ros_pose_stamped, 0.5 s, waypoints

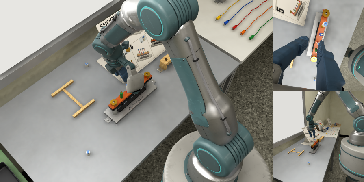R 513 -35 181, -3 -25 -97, -100 -8 6, 29. Camera -98 416 1187, 43 -36 -82, -64 -77 0
pose: {position: {x: 0.5129, y: -0.0346, z: 0.1812}, orientation: {x: 0.731, y: -0.670, z: 0.074, w: 0.105}}
gripper: {position: 0.0292}

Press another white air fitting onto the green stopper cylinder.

pose: {position: {x: 0.6934, y: 0.0123, z: 0.1693}, orientation: {x: 0.728, y: -0.675, z: 0.048, w: 0.109}}
